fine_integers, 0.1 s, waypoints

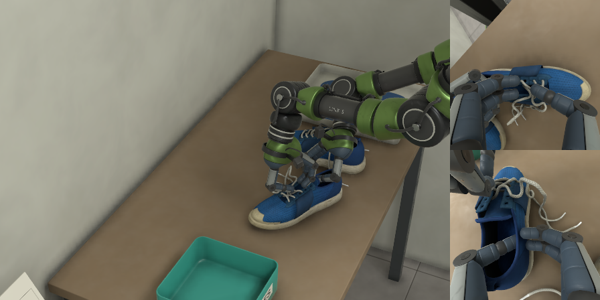R 498 36 51, 36 56 -75, 83 -56 -2, 2, tips 0 -14 126, 12 2 127, -12 8 130. L 499 124 89, -35 -12 -93, 59 74 -32, 15, tips 0 17 130, 12 -16 131, -12 -16 131. Base. Camera 23 1438 1213, 37 -72 -59, -89 -45 -1
49794,3638,5112,-23466,-12259,-8814,165,0,-1382,12647,1152,219,12688,-1152,766,12957,49906,12435,8858,-9724,-26592,3406,1532,0,1665,12955,1151,-1568,13075,-1151,-1586,13072,0,0,0

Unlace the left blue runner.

49586,3646,4152,-23563,-12284,-9086,0,0,-16,11814,1152,-457,12369,-1152,-430,12260,49198,12300,6899,-9778,-26470,3141,654,0,1365,12955,1152,-1268,13075,-1151,-1286,13072,-17,-3,0
